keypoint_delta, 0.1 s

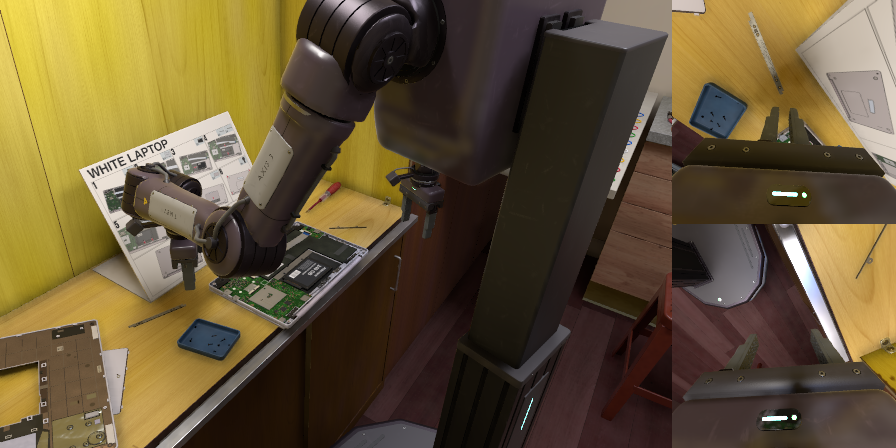R 234 684 1089, 0 100 0, -51 0 86, 76. L -266 682 834, 0 100 0, -21 0 98, 14. Base. Camera 1501, 3 54 84, 100 -5 0

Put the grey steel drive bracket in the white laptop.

R500500500499500500499500500 L483503489491500495510500502
